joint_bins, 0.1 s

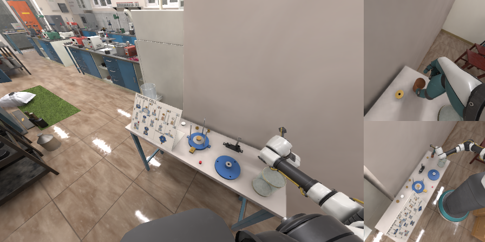R joints -18 59 95 20 -91 147, 283 -650 98, 26 -22 -94, -65 -76 0, 33, tips 15 13 125, 15 80 125, 6 43 74, -10 40 66, -21 39 60. Torso joints 416. Base. Head -13 42. Camera 74 -26 724, 71 -17 -68, -23 -97 0

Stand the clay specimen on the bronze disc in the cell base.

135 118 121 118 129 121 88 128 128 128 128 128 128 128 128 128 128 128 128 128 128 128 128 128 128 128 128 128
